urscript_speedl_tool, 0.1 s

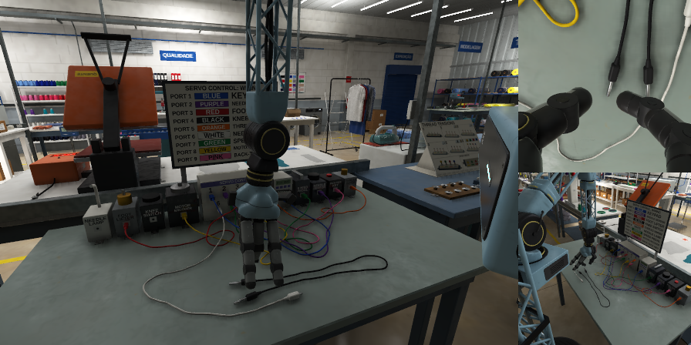R -32 363 526, -16 99 -4, 30 1 -95, 24, tips 0 -25 176, 30 122 159, 0 22 178, -30 125 157. Camera 451, 0 30 95, 100 1 0

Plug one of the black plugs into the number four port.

speedl(in_tool([0.000, 0.021, 0.044, 0.00, 0.00, 0.00]), a=5)
rq_move(215)
set_thumb([0.000, 0.000, 0.000])
set_index([0.000, 0.000, 0.000])
set_middle([0.000, 0.000, 0.000])
set_ring([0.000, 0.000, 0.000])
